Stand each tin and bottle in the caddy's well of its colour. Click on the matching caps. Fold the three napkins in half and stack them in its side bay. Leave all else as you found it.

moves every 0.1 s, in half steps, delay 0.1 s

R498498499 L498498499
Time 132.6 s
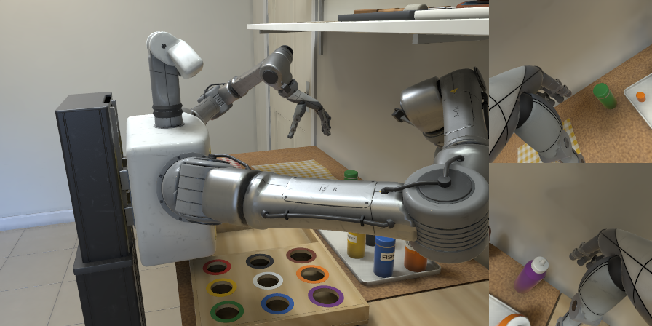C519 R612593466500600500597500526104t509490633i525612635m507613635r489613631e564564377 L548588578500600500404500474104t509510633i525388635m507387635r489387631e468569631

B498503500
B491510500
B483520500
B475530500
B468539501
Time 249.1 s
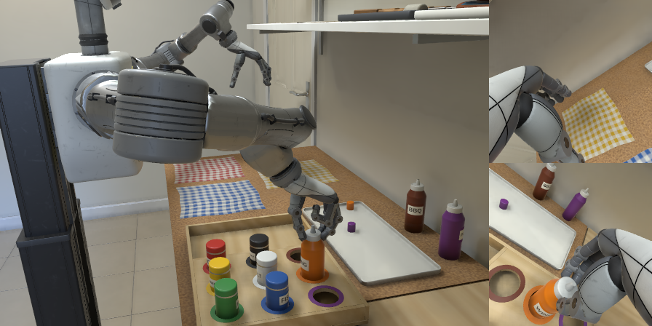C519 R533608449500600500598500519028t514526634i526570635m507569635r488546560e476526368 L502550609500600500404500473104t509510633i525388635m507387635r489387631e423532662

Rt500501500i500502500m500501500
Rt500500499m500501500
Rt499496500i500506500m500506500r500500501
Rt499493500i500508500m500511500r500498505
Rt499492500i500510500m500512500r501497507
Rt499496500m500507500r501498507
Rt500499500m500502500r500499506
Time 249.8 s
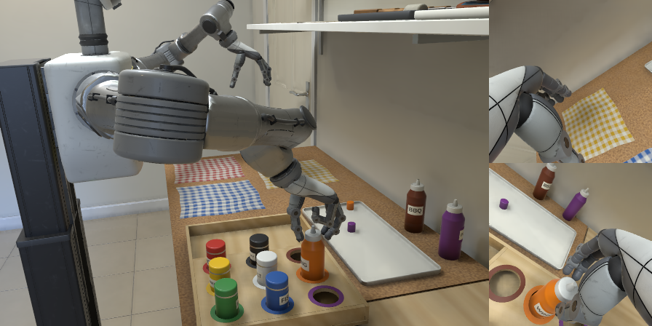C519 R533608449500600500598500520047t513518634i526581635m507582635r489544566e476526368 L502550609500600500404500473104t509510633i525388635m506387635r489387631e423532662

Rt500501500r500500504
hold
hold
R498488499
R498474499
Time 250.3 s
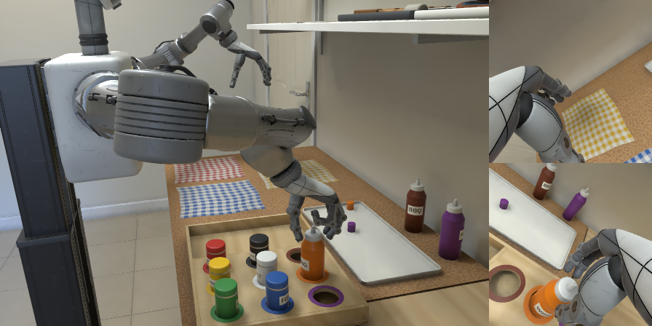C519 R533608449500600500598500520048t513518634i526583635m507583635r489543571e476526368 L502550609500600500404500473104t509510633i525388635m507387635r489387631e423532662

R498458501
R501446502
R509446503
R519456507
R519472509502506499500r500500501
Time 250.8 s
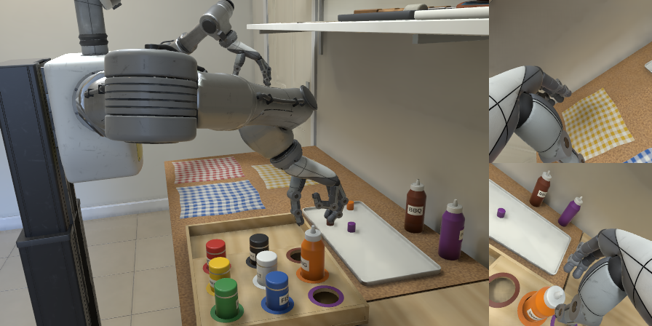C519 R534597449500600500598500519048t513519634i526583635m507583635r489543571e474520368 L502550609500600500404500473104t509510633i525388635m507387635r489387631e423532662

R521484508502514499500
R528494510504520499500
R537496514504524499500
R551498518504528499500
R561500524503532497500
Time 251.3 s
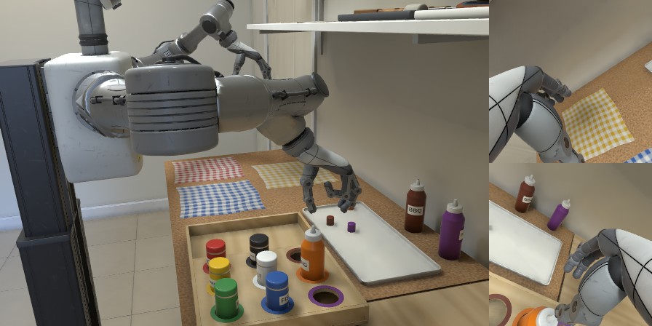C519 R541593452500600503600500506048t513519634i526583635m507583635r489543572e480525370 L502550609500600500404500473104t509510633i525388635m507387635r489387631e423532662

R566500526503534497500
R566500526503534497500
R566500526503532497500
R566500526503532495500
R568500526503534495500
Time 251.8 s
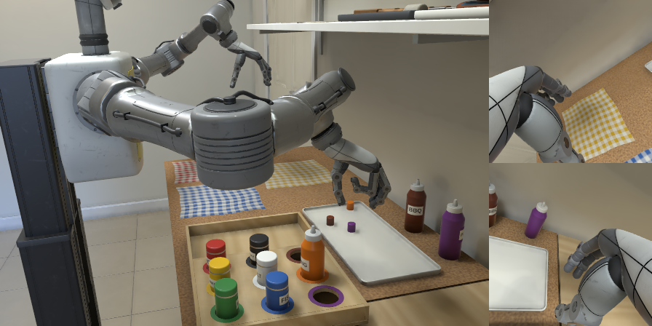C519 R559594459503600506597499477048t513519634i526583635m507583635r489543572e497539381 L502550609500600500404500473104t509510633i525388635m507387635r489387631e423532662

R568500526503534497500
R568500526505534496500
R568498526505534494500
R568500526503534495500
R566500526503534497500
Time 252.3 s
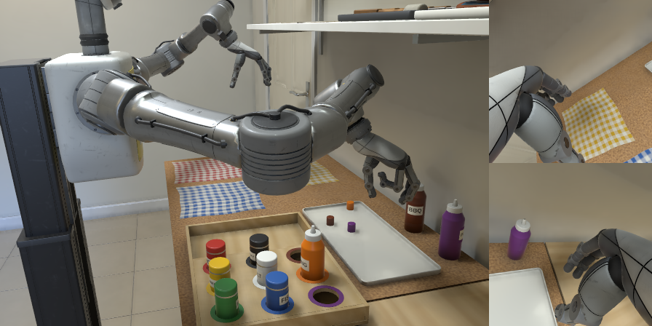C519 R578594466507599509586499448048t513519634i526583635m507583635r489543572e511546397 L502550609500600500404500473104t509510633i525388635m507387635r489387631e423532662

R566500526503534497500
R568500526503534495500
R563500521503532495500e536498573
R554500520503528495500e532484568
R542498515503524495500
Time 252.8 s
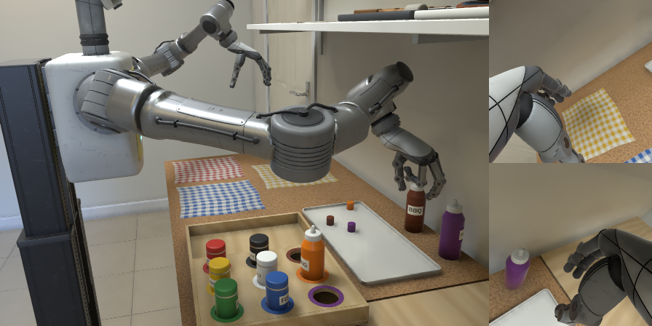C519 R596594473511599510566500425048t513519634i526583635m507583635r489543572e522548415 L502550610500600500404500473104t509510633i525388635m507387635r489387631e423532662

R537498512503518497500e522484552
R548500513e520480553
R563500517
R568500519499500498500
R563502517
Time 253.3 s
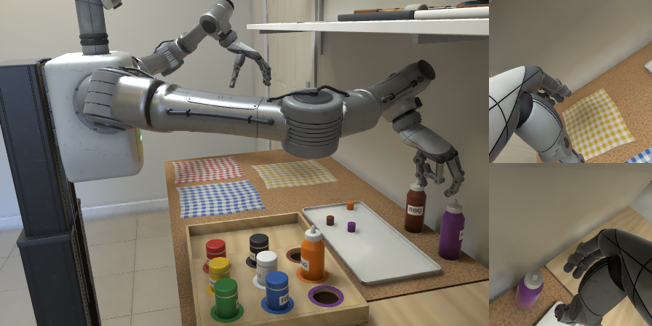C519 R609595477513599510556501417048t513519634i526583635m507583635r489543572e527543430 L502550610500600500404500473104t509510633i525388635m506387635r489387631e422532662

R548510513
R531518507
R515522502
R504520499
hold
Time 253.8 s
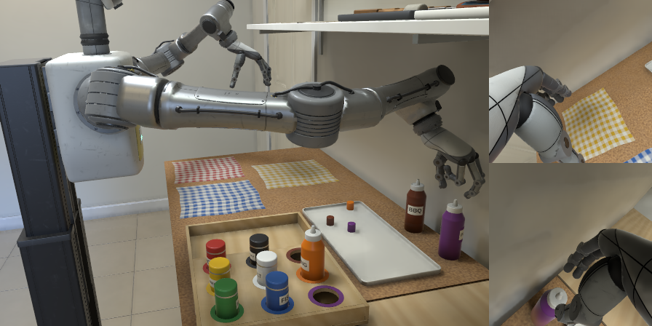C519 R621598480513599510555501417048t513519634i526583635m507583635r489543572e530543443 L502550610500600500404500473104t509510633i525388635m506387635r489387631e422532662

hold
R497500497
hold
hold
hold
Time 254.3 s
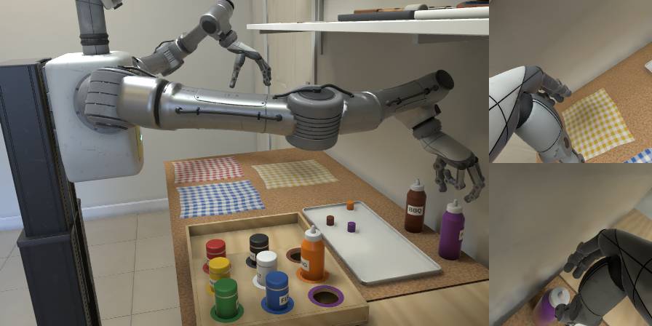C519 R621600480514599510556500417048t513519634i526583635m507583635r489543572e530544442 L502550610500600500404500473104t509510633i525388635m506387635r489387631e422532662

hold
R497498497
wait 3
R498506499
R496514499
R495520497
R497524497
R498526499
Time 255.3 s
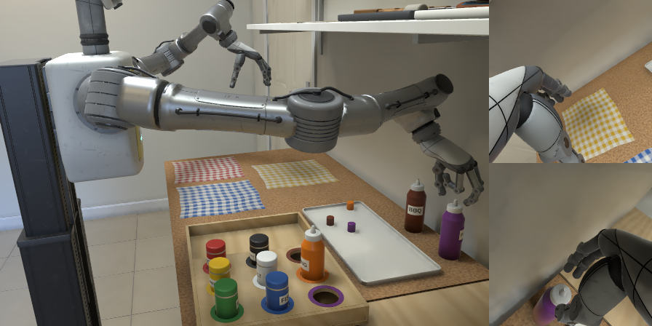C519 R621603480514599510556500417048t513519634i526583635m507583635r489543572e530546442 L502550610500600500404500473104t509510633i525388635m507387635r489387631e422532662

R496524499
R496520499
R497516497
R497508497
R498502499
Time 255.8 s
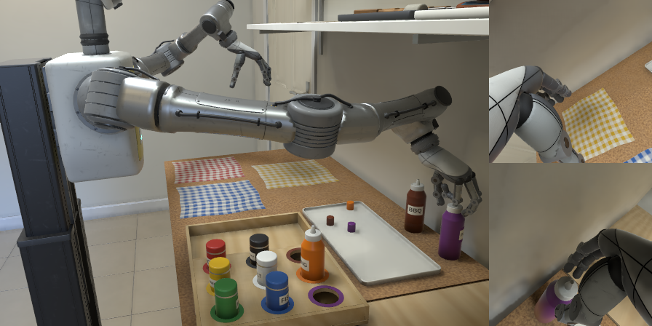C519 R621609480514599510556500417048t513519634i526583635m507583635r489543572e529549443 L502550610500600500404500473104t509510633i525388635m506387635r489387631e422532662

hold
hold
Rt500502500i500498500m500498500
Rt501505500i500495500m500495500
Rm500495500
Rt501504500i500495500m500495500
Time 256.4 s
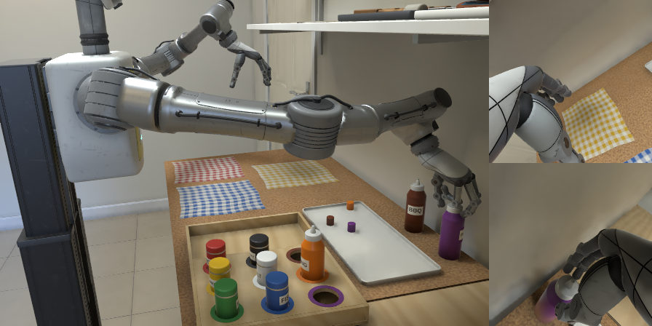C519 R621610480514599510556500417040t514522634i526579635m507579635r489543572e529549443 L502550610500600500404500473104t509510633i525388635m507387635r489387631e422532662

Rt501504500i500495500m500495500
Ri500495500m500495500
Rt501504500i500495500m500495500
Rt501504500i500495500m500498500
Rt501504500i500495500m500501500
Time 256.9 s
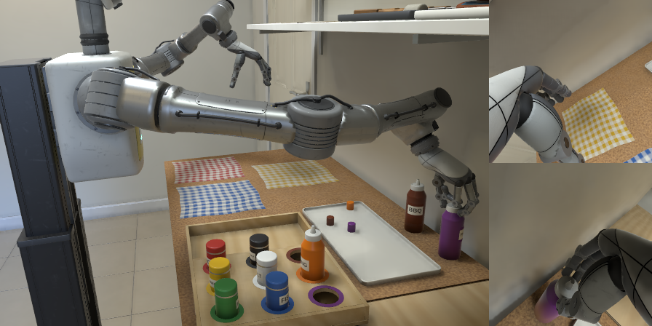C519 R621610480514599510556500417030t515527634i526572635m507573636r489543572e529549443 L502550610500600500404500473104t509510633i525388635m507387635r489387631e422532662

Ri499498499m500497499
Rt501513497i498494498m500492498r500500497
Rt501518495i498491497m500490497
Rt501518495r500500497
Rt501519495i499489498m499490497r500500497
Rt501519494i499489497r500500497
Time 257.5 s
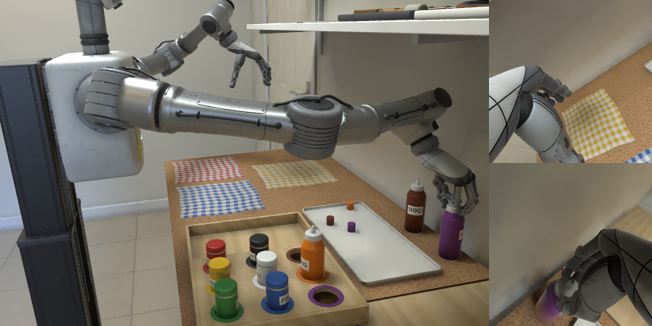C519 R621610480514599510556500417026t515529634i526571635m507571635r489543568e529549443 L502550610500600500404500473104t509510633i525388635m507387635r489387631e422532662

Rt501519494m500490496r500500497
Rt501520494m500490496r500500497
R498496499t501521494i498489497r500501497
R498488499t501522494r500501497
R497480497t501522493m500490496r500501497
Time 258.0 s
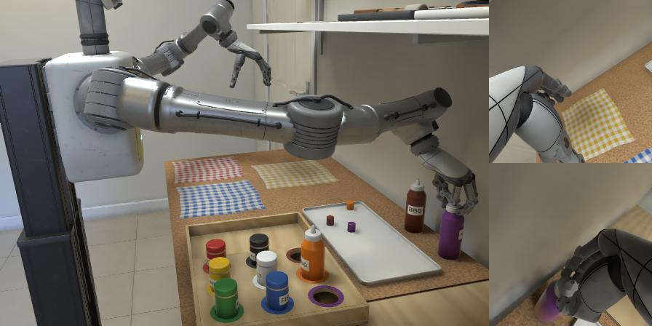C519 R621610480514599510556500417025t515529634i526570635m507570635r489544563e529549443 L502550610500600500404500473104t509510633i525388635m507387635r489387631e422532662

R494466495t502525492i498488496m500489495r500501498
R488458493t502525492i498487496m500488495
R480456487t502525492r500502499
R469460480t502525492
R457464469t502525492e492496450
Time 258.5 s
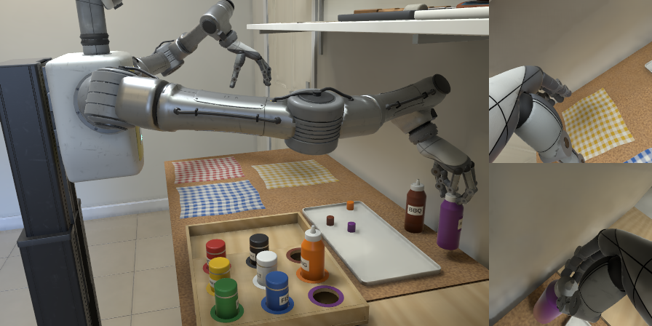C519 R618601479515598510555500417025t515529634i526570635m507570635r489546560e529545439 L502550610500600500404500473104t509510633i525388635m507387635r489387631e422532662

R447466463t502525492
R442470459t502525492
R444474460t502525492
R452482464501494502500t502525492
R460488472501486502500t502525492
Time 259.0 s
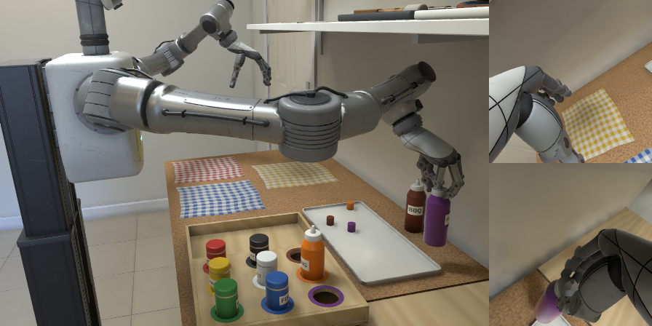C519 R605594469515598510556500417025t515529634i526570635m507570635r489547560e525543422 L502550609500600500404500473104t509510633i525388635m507387635r489387631e422532662

R462492470501478502500t502525492
R456494465501472502500t502525492
R448494457500468500500t502525492
R441496455500466500500t502525492
R438498452501464502500t501525492
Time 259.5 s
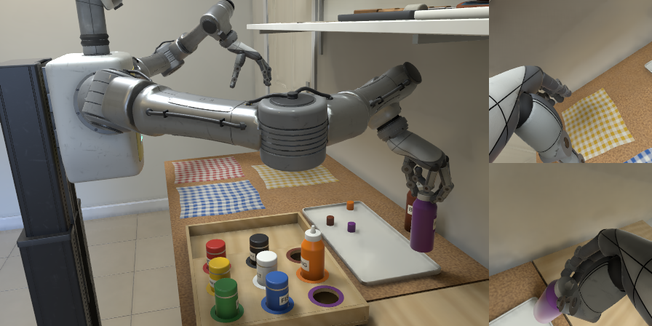C519 R592593459512598513576499435025t515529634i526570635m507570635r489547560e513540399 L502550609500600500404500473104t509510633i525388635m507387635r489387631e422532662

R438498452501464502500t501525492
R440496451501466502500t501525492
R440496453501466502500t501525492
R440496453501464502500t501525492
R441496455502464501500t501525492
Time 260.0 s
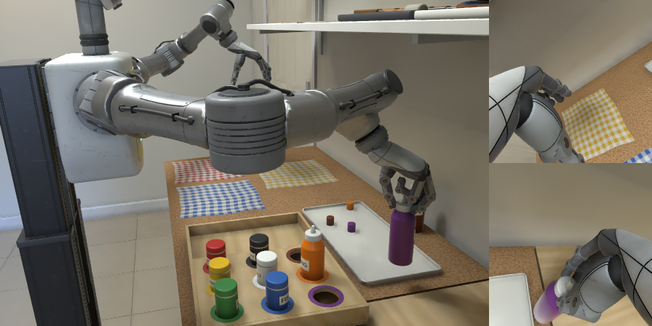C519 R578593448507599515591500459025t515529634i526570635m507570635r489547560e499534383 L502550609500600500404500473104t509510633i525388635m507387635r489387631e423532662

R444496458502466499500t501525492
R450496465502468499500t501525492
R454496472501472502500t501525492
R455496474501476502500t501525492
R446498472502482499500t501525492
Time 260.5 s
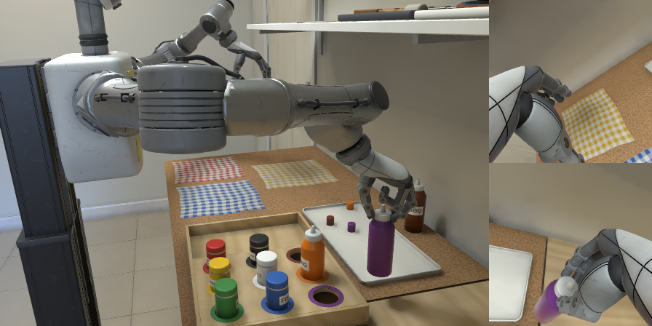C519 R564593439502599517599500486025t515529634i526570635m507570635r489547560e482524371 L502550609500600500404500473104t509510633i525388635m507387635r489387631e423532662

R435498469502484499500t501525492
R424496470501484502500t501525492
R419496474501484502500t501525492
R424498477500484500500t501525492
R436498481500484500500t501525492
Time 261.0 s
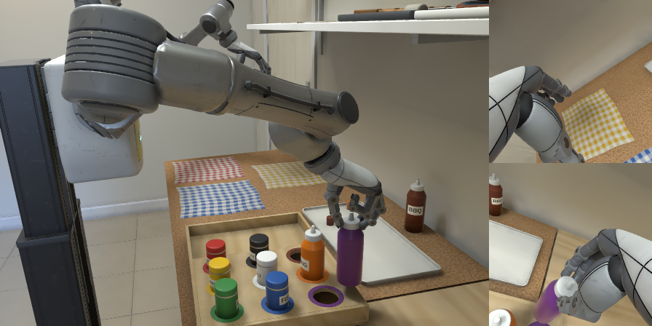C519 R546593432500599517600500501025t515529634i526570635m507570635r489547560e465511367 L502550609500600500404500473104t509510633i525388635m507387635r489387631e423532662

R452502485501488502500t501525492
R466510489501492502500t501525492
R478514496t501525492
R489514497t501525492
Rt501525492
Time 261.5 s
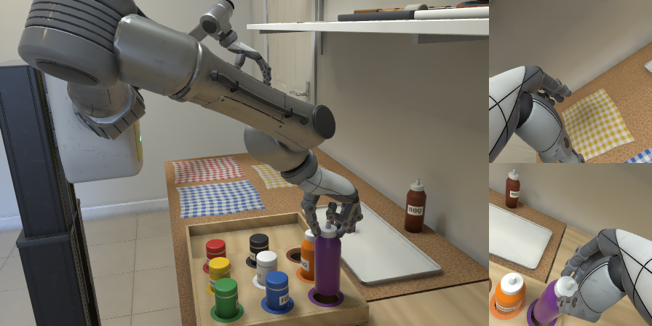C519 R537596429499599517600500510025t515529634i526570635m507570635r489547560e457502367 L502550609500600500404500473104t509510633i525388635m507387635r489387631e423532662

Rt501525492
Rt501525492
Rt501525492
Rt501525492
Rt501525492
R497498503t501525492
Rt501525492
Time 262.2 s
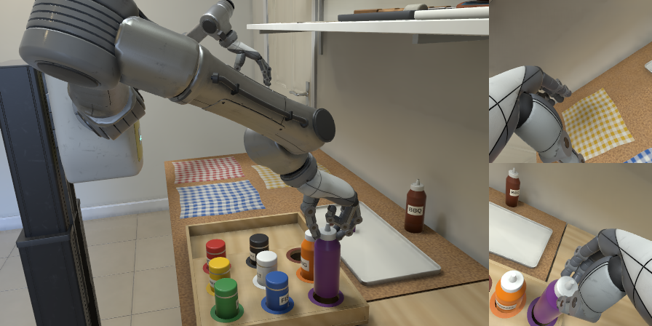C519 R537596429498599517600500509025t515529634i526570635m507570635r489547560e457502367 L502550609500600500404500473104t509510633i525388635m506387635r489387631e423532662

Rt501525492
R498496501t501525492
Rt501525492m499489496
Rt501525492
R498498501t501525492
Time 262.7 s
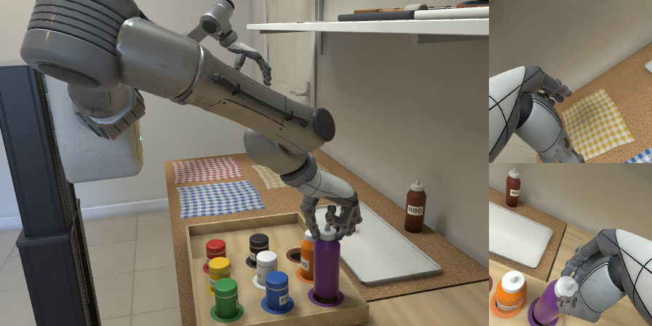C519 R536597429498599517600500509025t515529634i526570635m507570635r489547560e457503367 L502550609500600500404500473104t509510633i525388635m507387635r489387631e423532662

R498502501t501525492
R498504499t501525492
R498504499501500502500t501525492
R498502501t501525492
R498504501t501525492
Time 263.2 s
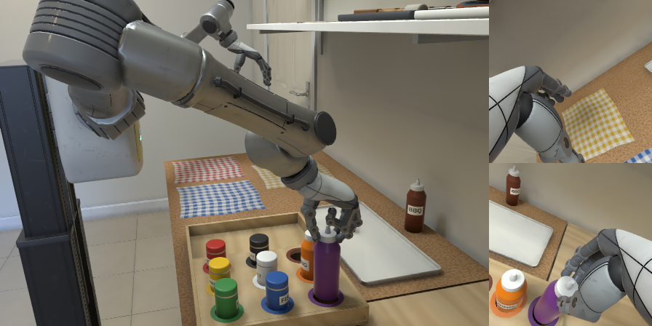C519 R537598429497598517600501509025t515529634i526570635m506570635r489547560e458503367 L502550609500600500404500473104t509510633i525388635m506387635r489387631e423532662

R498504501t501525492
R496504501t501525492
R496504501t501525492
R496504501t500525492
R498504501t500525492
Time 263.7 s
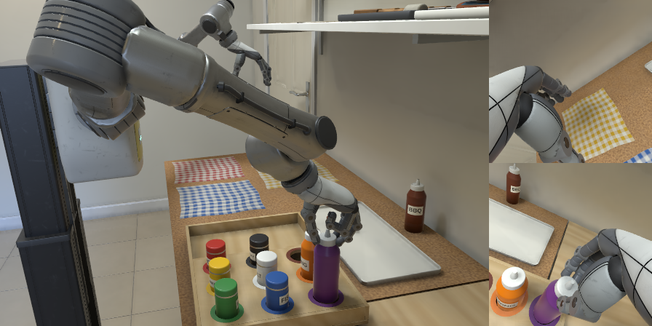C519 R537600429497598517600501510025t515529634i526570635m506570635r489547560e459504367 L502550609500600500404500473104t509510633i525388635m506387635r489387631e423532662

R498504501t500525492
R498506501t500525492
R498506501t500525492
R498506501t500525492
R496506501t500525492
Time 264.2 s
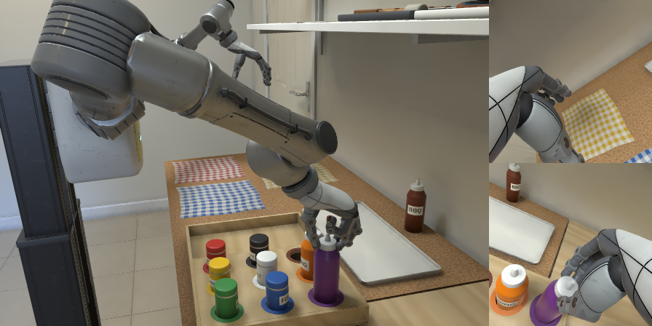C519 R537602429497598517600501510025t515529634i526570635m506570635r489547560e460506367 L502550609500600500404500473104t509510633i525388635m507387635r489387631e423532662

R496508501t500525492
R496508501t500525492
R498506501t500525492
R498506501t500525492
R498506499t500525492
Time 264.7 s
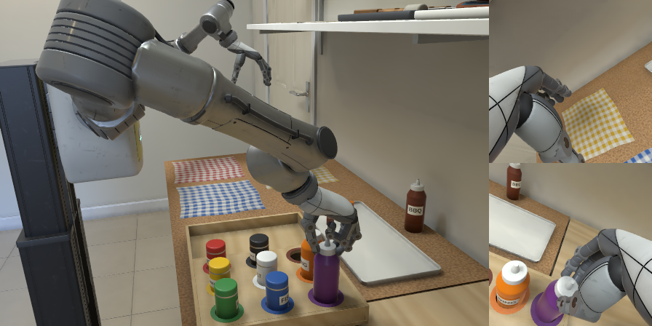C519 R537605429497598517600501510025t515529634i526570635m506570635r489547560e461507366 L502550609500600500404500473104t509510633i525388635m506387635r489387631e423532662

R496508499t500525492
R496506501t500525492
R496504501t500525492
R498502501t500525492
R498502501t500525492
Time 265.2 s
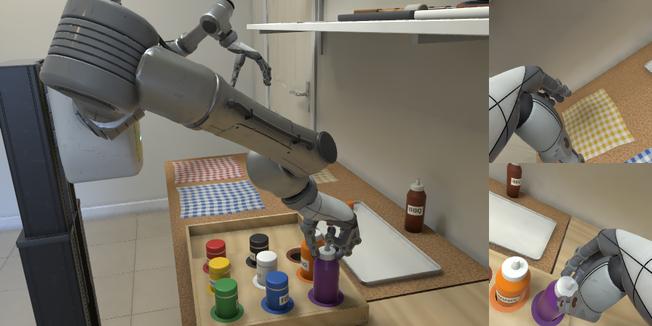C519 R536607429497598517600501510025t515529634i526570635m506570635r489547560e462509366 L502550609500600500404500473104t509510633i525388635m506387635r489387631e423532662

R498502501t500525492
Rt499525492
R496502501t499525492
R498504501t499525492
R498506501t499525492
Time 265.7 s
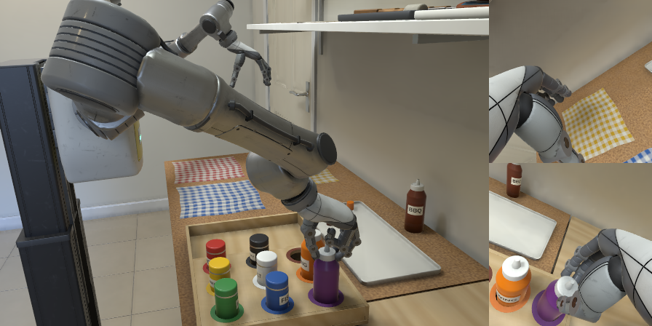C519 R536608429498598517600501509025t515529634i526570635m506570635r489547560e462509366 L502550609500600500404500473104t509510633i525388635m506387635r489387631e423532662

R498498499t499525492
Rt499525492
R498498501t499525492
Rt499525492
Rt499525492
Rt499525492
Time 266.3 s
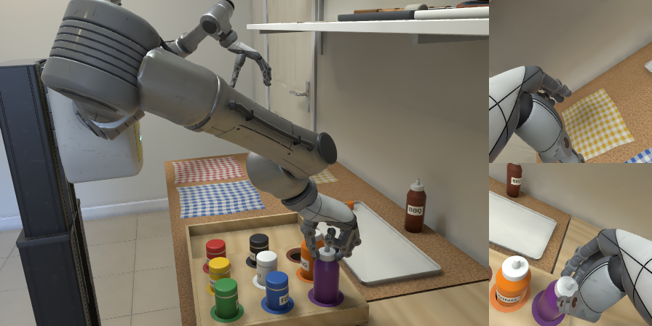C519 R536608429497598517600501509025t515529634i526570635m506570635r489547560e462509366 L502550609500600500404500473104t509510633i525388635m506387635r489387631e423532662

R498500501t499515496i499492498m500493498
Rt500503500i500499500m500499500
Rt500499500i500501500m500501500
hold
Ri500501500m500501500
Rt500500499i500501500m500501500
Rt500497500i500504500m500504500
Rt499493500i499509500m500509500r500498504
Rt499491500i499510500m500510500r500499505
Rt499495500r500499506
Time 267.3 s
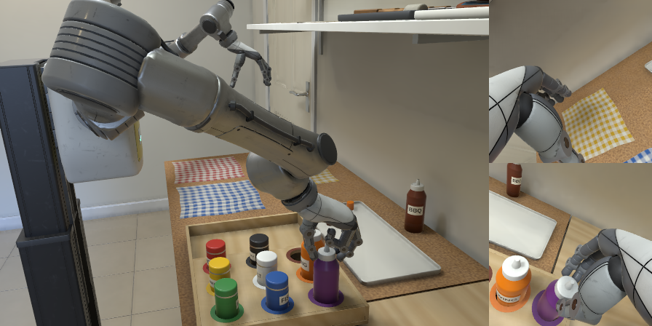C519 R536608429497598517600501509036t514524634i526576636m506576635r489546561e462510366 L502550609500600500404500473104t509510633i525388635m507387635r489387631e423532662

Rr500499506
Rr500499505
Rr500499504
Rr500499502
hold
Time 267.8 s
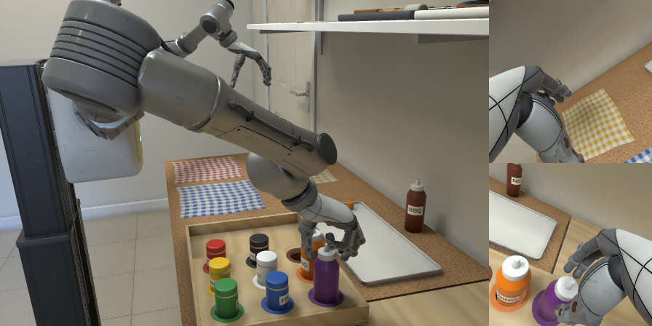C519 R536608429497598517600501509048t513518634i525583636m506583636r489544571e462510366 L502550609500600500404500473104t509510633i525388635m506387635r489387631e423532662

hold
R498486499
R498472501
R499456502
R499444504
R505446511
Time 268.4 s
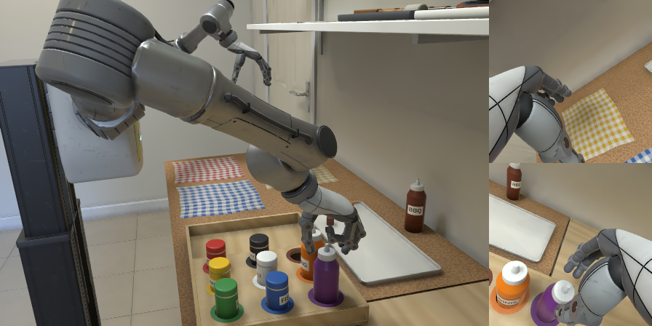C519 R537603429497598517600501509048t513519634i525583636m506583636r489543571e460506367 L502550609500600500404500473104t509510633i525388635m507387635r489387631e423532662

R511456517
R517472522500506500500
R519486523500514500500
R527494536500520500500
R537498547500524500500
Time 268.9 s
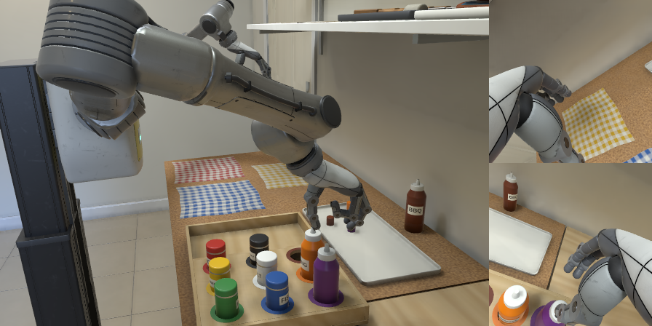C519 R541594434498598517600501503048t513519634i525583636m506583636r489543571e464509367 L502550609500600500404500473104t509510633i525388635m506387635r489387631e423532662

R550498562499528498500
R559498574498532499500
R563500579498534499500
R564500581498534499500
R563500579499534496500e613570577
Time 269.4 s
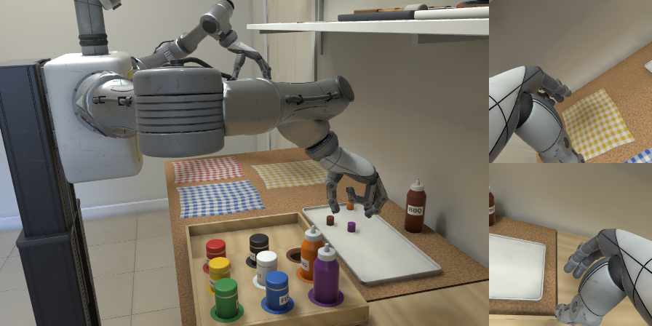C519 R554594450502599517598502479048t513519634i525583636m506583636r489543571e484528372 L502550609500600500404500473104t509510633i525388635m507387635r489387631e423532662

R563498579499534496500
R562498582498534499500
R562500582498534499500
R564502581499534498500
R563502579499534498500
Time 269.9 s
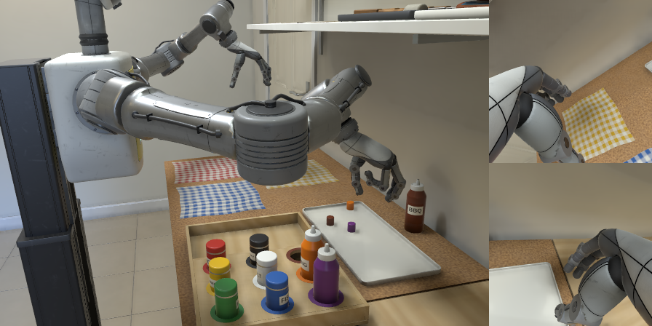C519 R571594471507599515587501450048t513519634i525583636m506583636r489543571e510542395 L502550609500600500404500473104t509510633i525388635m507387635r489387631e423532662

R563500579498534499500
R561500578497534497500e558502627
R557500573499532496500e548482619
R550500564499530498500e537472610
R542498550499526498500e526476596
